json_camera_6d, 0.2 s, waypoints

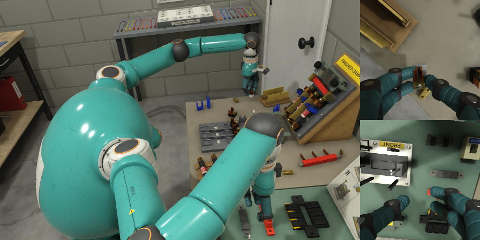R 183 209 700, 10 80 59, -17 -57 81, 28, tips 0 -23 145, 12 22 147, -12 22 147. L 311 -130 1319, 10 80 60, -64 51 -57, 10, tips 0 14 145, 12 -13 146, -12 -15 147. Base. Camera 772, -11 -80 -59
{"right": {"position": [0.183, 0.209, 0.700], "rotation": [-0.980, 0.181, -0.082, -0.172, -0.566, 0.806], "gripper": 0.028, "thumb": [0.000, -0.023, 0.145], "index": [0.012, 0.022, 0.147], "middle": [-0.012, 0.022, 0.147]}, "left": {"position": [0.311, -0.130, 1.319], "rotation": [0.758, 0.325, -0.566, -0.644, 0.509, -0.571], "gripper": 0.010, "thumb": [0.000, 0.014, 0.145], "index": [0.012, -0.013, 0.146], "middle": [-0.012, -0.015, 0.147]}, "base": [0.000, 0.000, 0.000]}

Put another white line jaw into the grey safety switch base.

{"right": {"position": [0.183, 0.209, 0.700], "rotation": [-0.980, 0.181, -0.082, -0.172, -0.567, 0.806], "gripper": 0.028, "thumb": [0.000, -0.023, 0.145], "index": [0.012, 0.022, 0.147], "middle": [-0.012, 0.022, 0.147]}, "left": {"position": [0.308, -0.130, 1.281], "rotation": [0.537, 0.458, -0.709, -0.836, 0.402, -0.374], "gripper": 0.000, "thumb": [0.000, 0.007, 0.143], "index": [0.012, -0.008, 0.145], "middle": [-0.012, -0.009, 0.145]}, "base": [0.000, 0.000, 0.000]}
